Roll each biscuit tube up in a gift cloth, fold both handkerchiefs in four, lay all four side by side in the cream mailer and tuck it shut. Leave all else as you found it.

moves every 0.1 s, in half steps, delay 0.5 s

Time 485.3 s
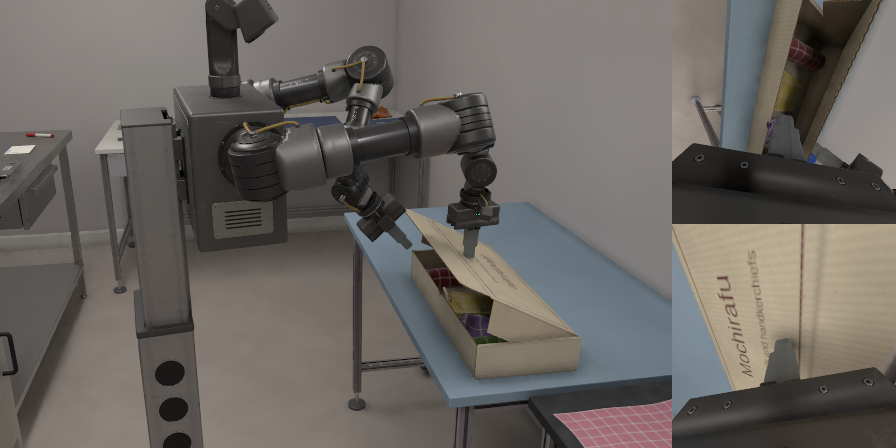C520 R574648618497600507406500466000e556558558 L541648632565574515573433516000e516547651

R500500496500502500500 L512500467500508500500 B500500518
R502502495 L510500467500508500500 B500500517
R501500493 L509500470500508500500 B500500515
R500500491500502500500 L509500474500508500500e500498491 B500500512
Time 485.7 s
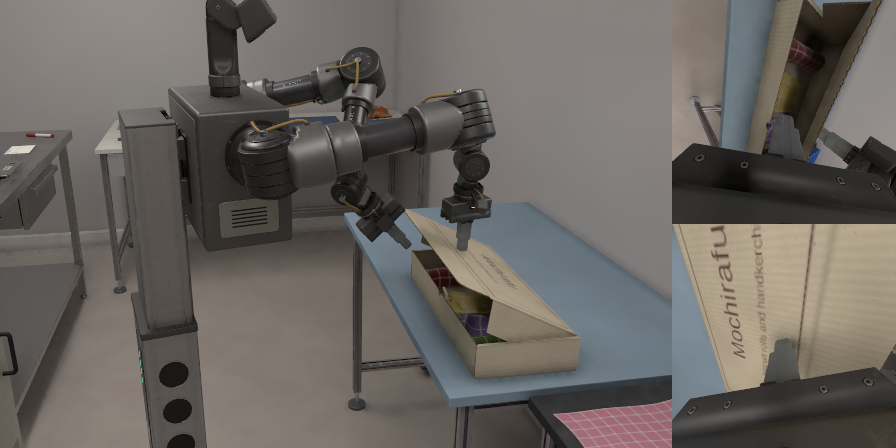C520 R571648630497600506409500458000e558558570 L540648633565574515572433516000e511548656

R502500490 L509500474500506500500 B500500509
R503500488500502500500 L508500477498504501500 B500500507
R503502488500502500500 L504500483498504501500 B500500504
R503500488500504500500 L504500489500504500500
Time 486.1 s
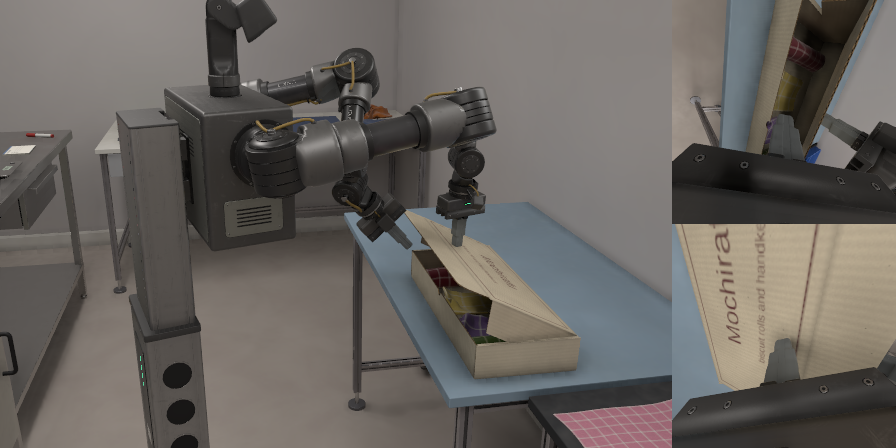C520 R570648636497600506411500455000e560558575 L541648632565574515573433515000e508549658

R503500488 L504500489
R503500488500502500500 L502500490500502500500
R502500490 L501498493
hold
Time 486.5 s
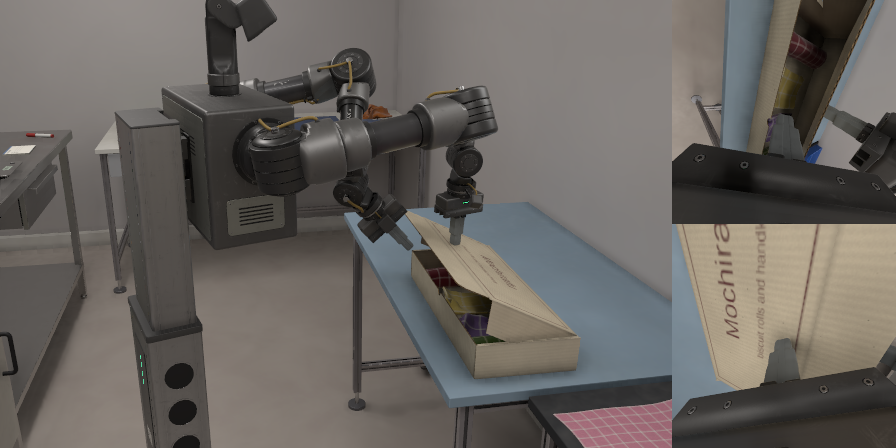C520 R569648637497600506411500454000e561558576 L541648630565575514573433515000e507549658

L500500500
hold
hold
L500498500
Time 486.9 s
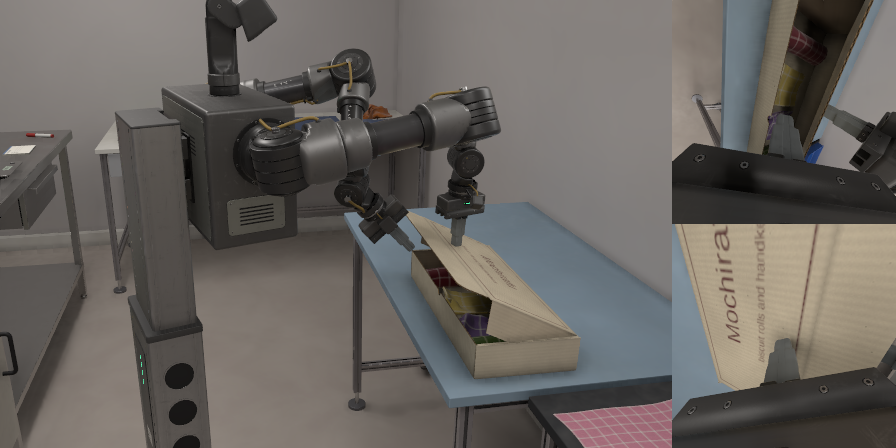C520 R570648635497600506410500455000e562558574 L542648628566574512573433513000e507549658

L497490499
L496480500e498494512
L494470501
L496464502501500497500
L504462505500502496500
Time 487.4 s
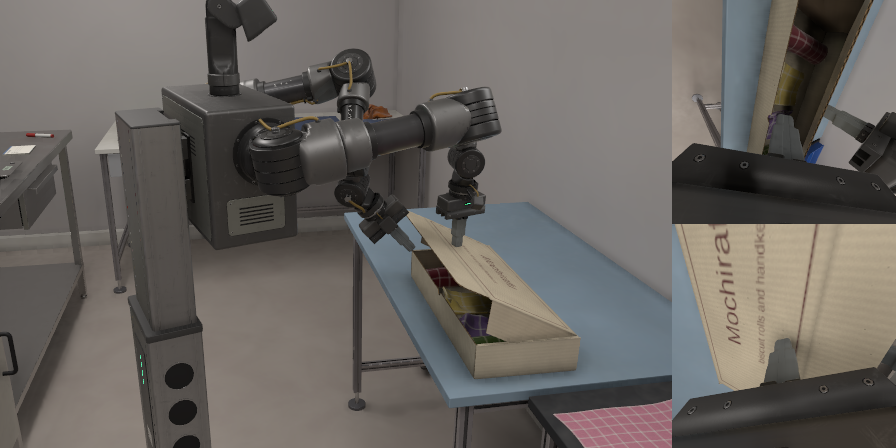C520 R570648635497600506410500455000e562558574 L542648628566574512573433513000e507549658

L511468506501504493500
L517474510501504493500
L517480510501504493500
R500500500 L514490507
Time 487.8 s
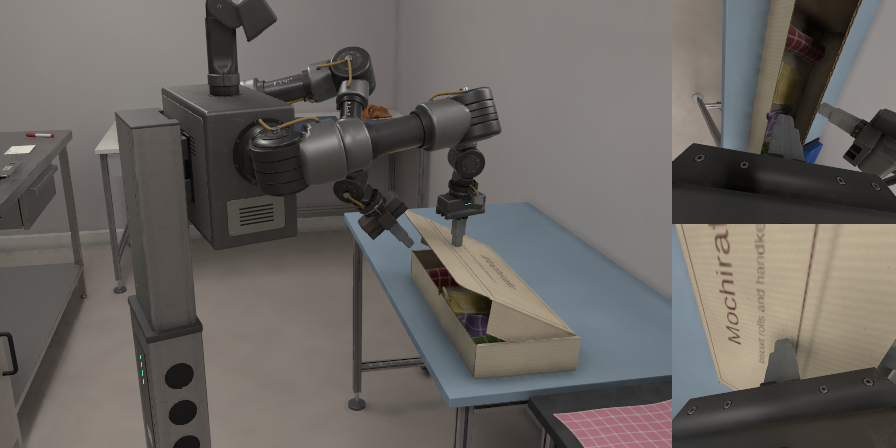C520 R570648635497600506410500455000e562558574 L541644628565575512573433513000e507547659

L511500504e504516514
L510506502501500497500
L510510502
L507510501
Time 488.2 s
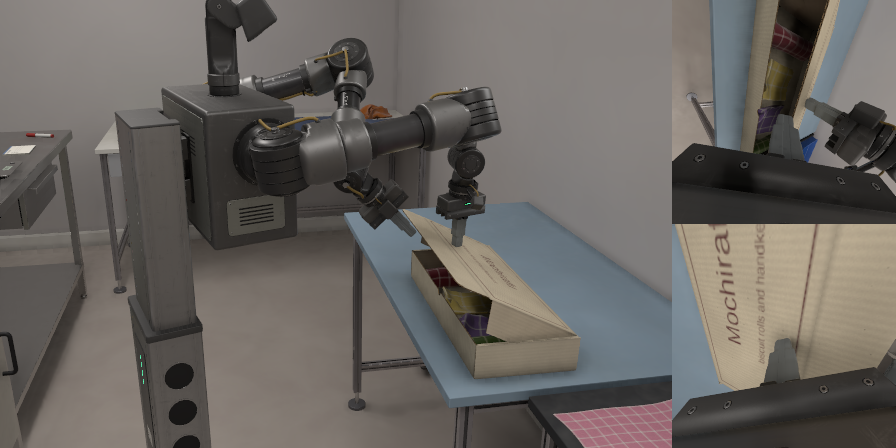C520 R570648634497600506410500455000e562558574 L543637630569571511570430511000e505542662

L504510498499500498500
L500510500500500496500
L498510501
L497512499501500497500
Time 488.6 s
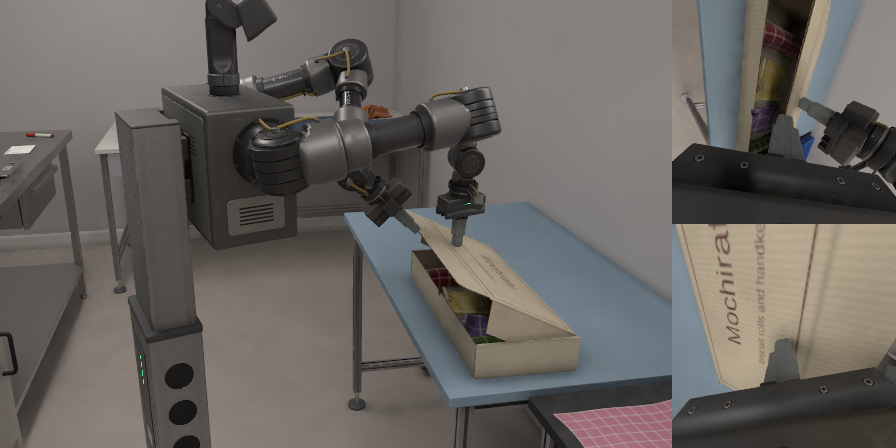C520 R570648634497600506410500455000e562558574 L545637631570570511569429510000e506544664

L497510499501500497500
L497510499
L498508501499500498500
hold
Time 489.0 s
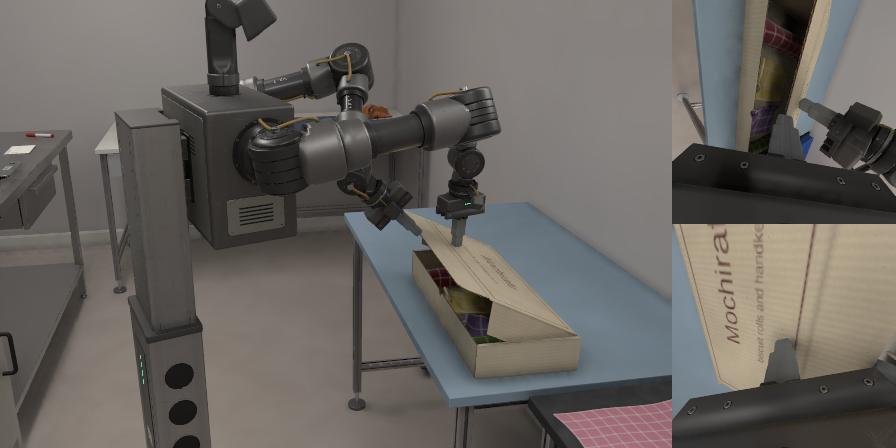C520 R570648635497600506410500455000e562558574 L546639631572568511568427510000e506547663

hold
hold
R506502499499494498510
R514502498498488496511
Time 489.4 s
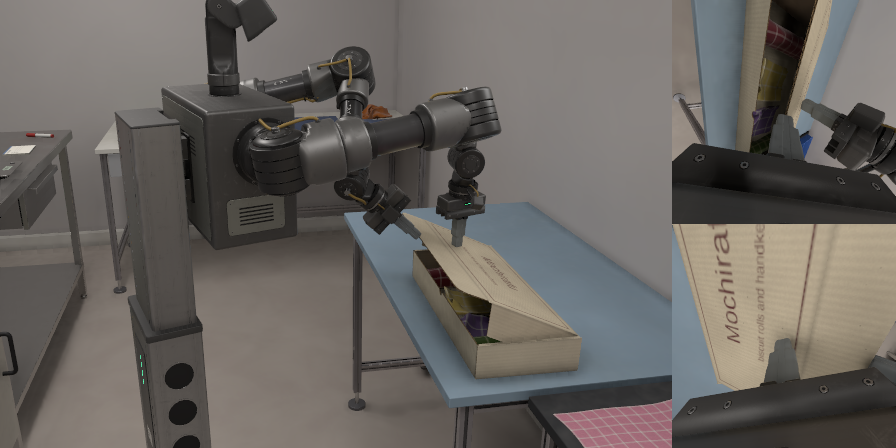C520 R570648635497600506410500455000e562558574 L546641630573567511567426510000e507548661

R525506498499478494500
R532508497498472490519
R535508496497468488500
R537508495495466489508
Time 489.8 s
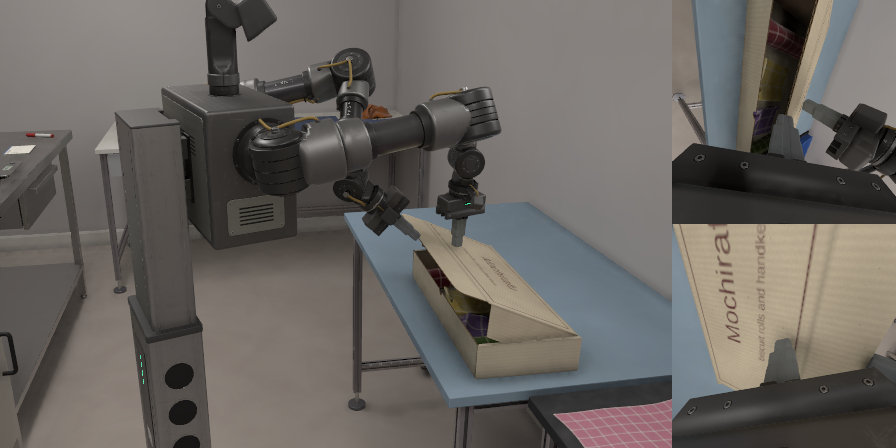C520 R570648634497600506411500455000e562558574 L545641630573567511566426510000e507549661

R538508497498466490500
R538508497498466490508
R537508495497468488500
R538508497497466488508
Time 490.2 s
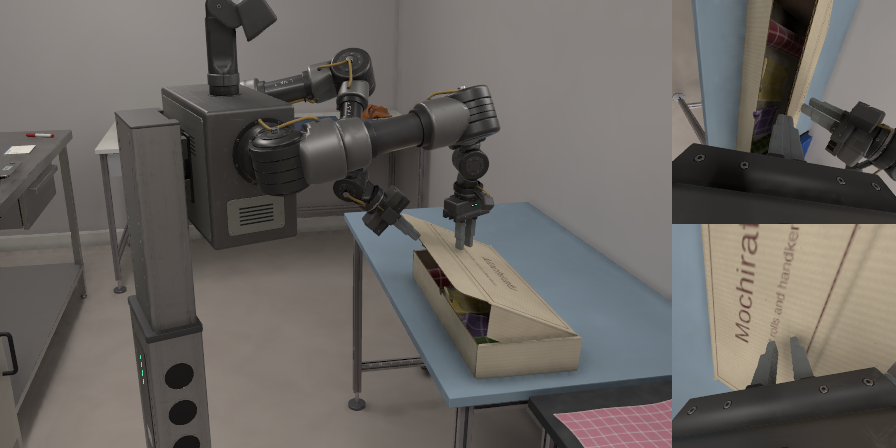C520 R576650634502600504421504439019e561557575 L545641630573567511566426510000e507549661

R538508497497466488500
R538508497498466490508
R538508497498468490500
R540512498495468489512e501514502
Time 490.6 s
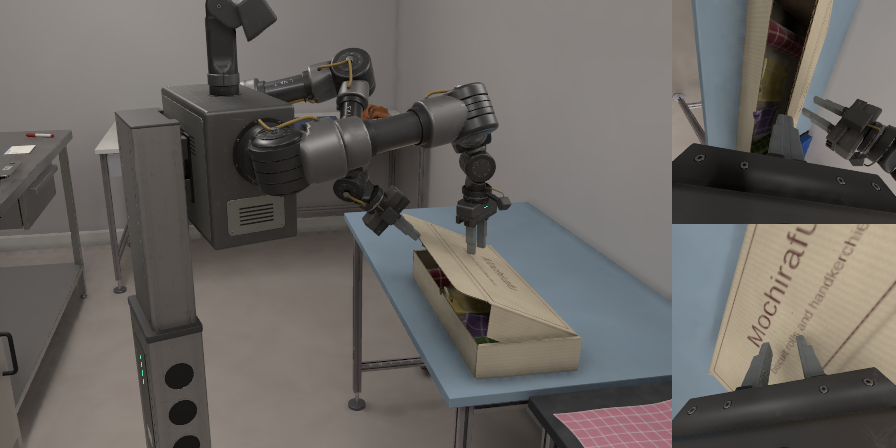C520 R583651633507600503436507424035e561557577 L545641630573567511566426510000e507549661

R545518498495466489500
R548526499493466490512
R551528497493468490500e499536513
R551530497493468490511e500544511
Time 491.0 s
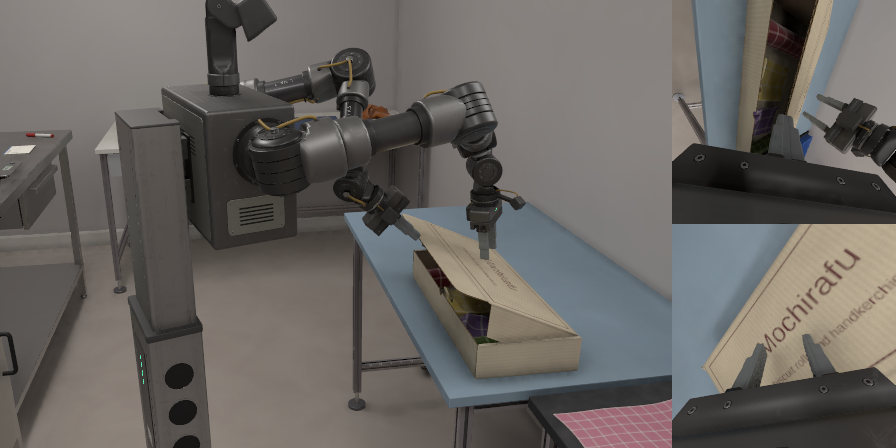C520 R590653632513599504456510411051e560557578 L545641630573567511566426510000e507549661

R551530497493468490500e498542512
R552532499493468488511e496542517
R550532500491470489500e493548518
R546530500493472490500e491546519
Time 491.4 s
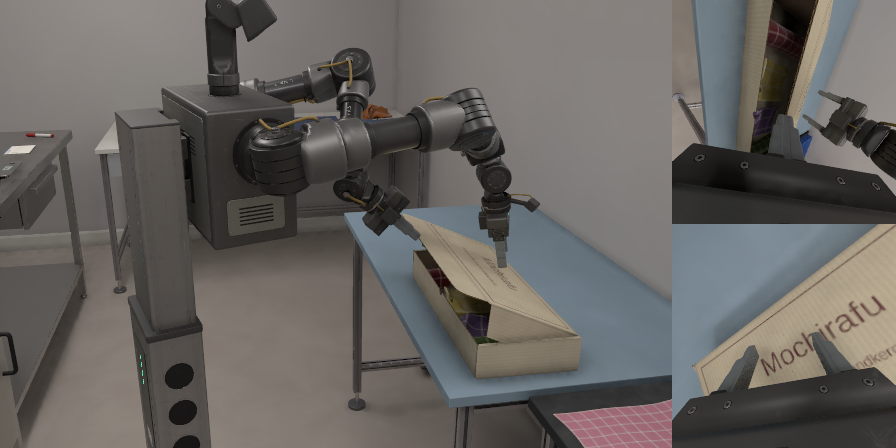C520 R600657632519598504479508403075e560560579 L545641630573567511566426510000e507549661

R533528501495478493500e492540517
R526524500498488494500e491534515
R513530499e492540512
R510526502499498498503
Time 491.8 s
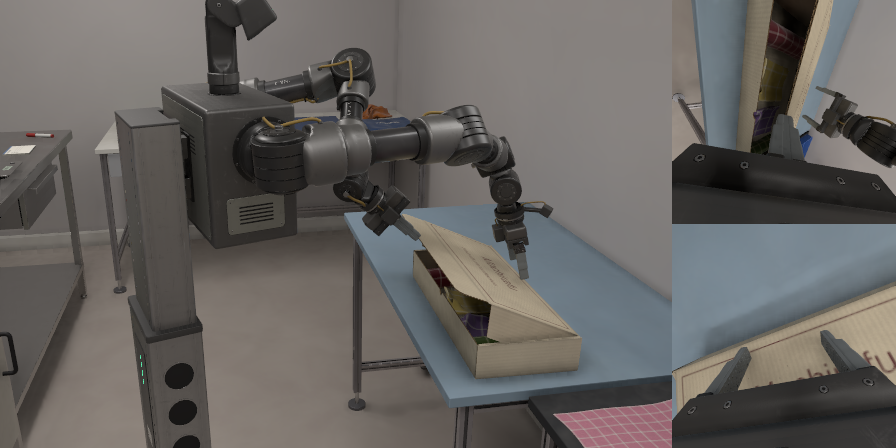C520 R610663631525597504501504400098e559569582 L545641630573567511566426510000e507549661

R503524501500500500500
R500518500
R497512499
R496506500
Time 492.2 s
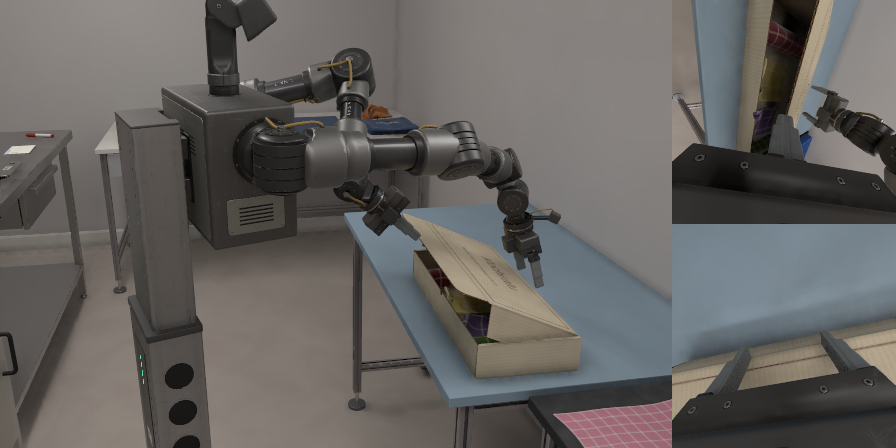C520 R616669631529596504514500401098e558577586 L545641631573567511566426510000e507549661

hold
hold
L500504500
R496502500 L497506499
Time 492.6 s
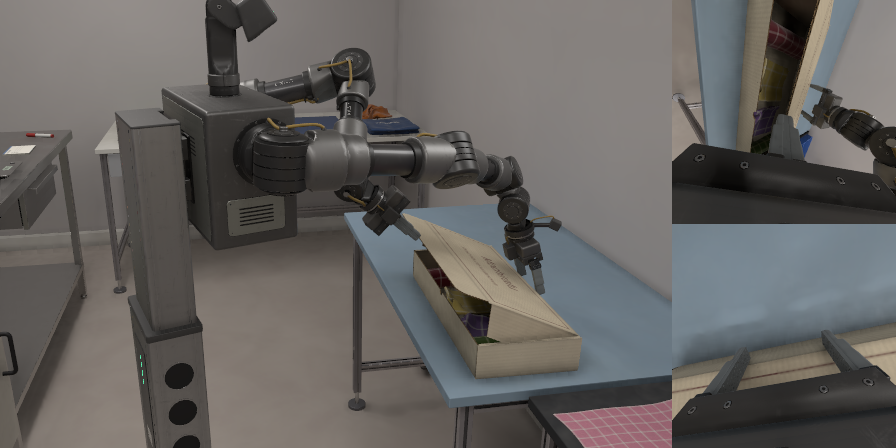C520 R617673631529596504514500401101e556583588 L545641631573567511566426510000e507549661

R494502501 L497508499
L499508498
R491504500 L500508500
L502508499
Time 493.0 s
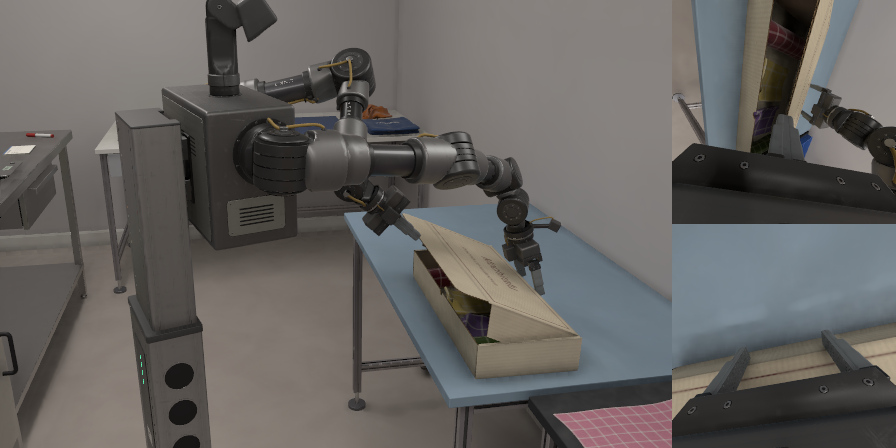C520 R617673631529596504514500401101e556583588 L546641631573567511566426510000e507549661

R489504500 L499510498
L499512498
R489504500 L499514498
R487506501499498503500 L499516498
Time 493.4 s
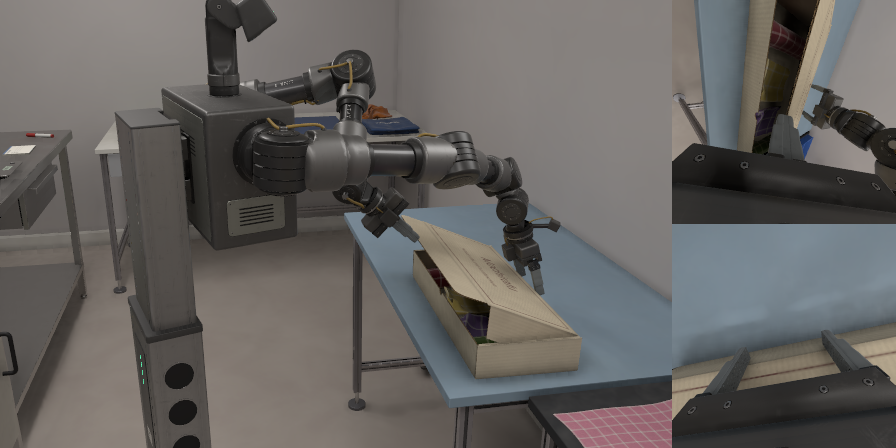C520 R617673631530595504514500401101e557583587 L545643630573567511566426510000e507550661

R487506501 L501516497
R486506502 L502516499
L504516500
R485508500 L506516499
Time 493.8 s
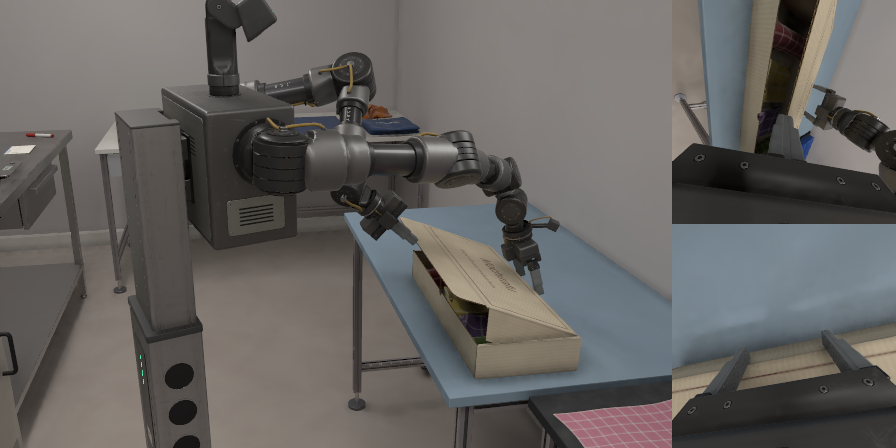C520 R616673631530595504514500401101e557582586 L544644630573567511566426510000e507551660

R485508500500498504500 L508516499502498499500
R483508501 L509514500
L511514500
R483508501 L513512501
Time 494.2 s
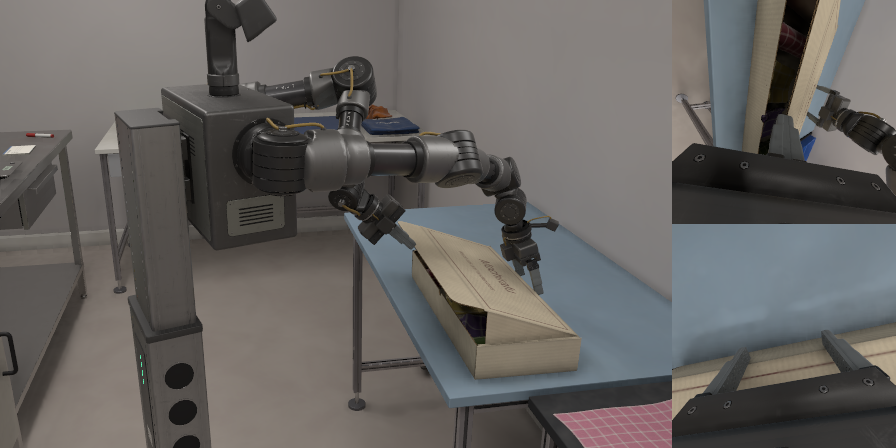C520 R616673631530595504515500401101e557582586 L543647630573567511566426510000e508554659

R481508502 L516512502
L516512502
hold
hold
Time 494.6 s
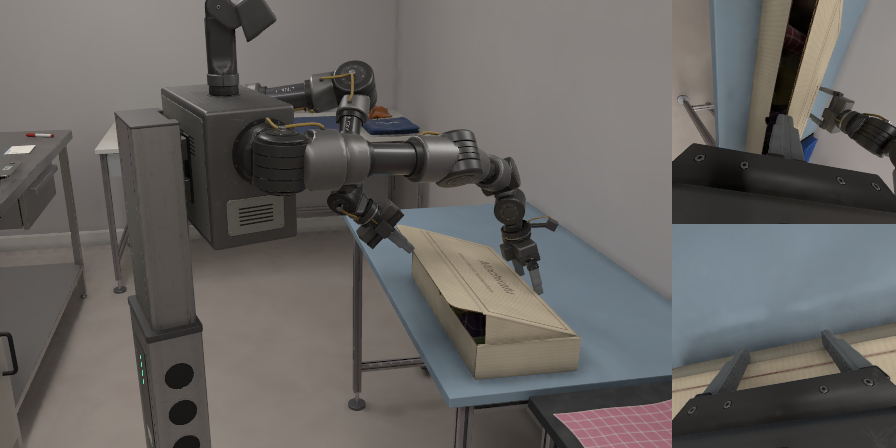C520 R616673631531595504515500401101e558581585 L542649629573567512567426510000e508556657

hold
R484508503 L513504501499498498500e502514510
R486508502 L509504500
R487508501 L502504499
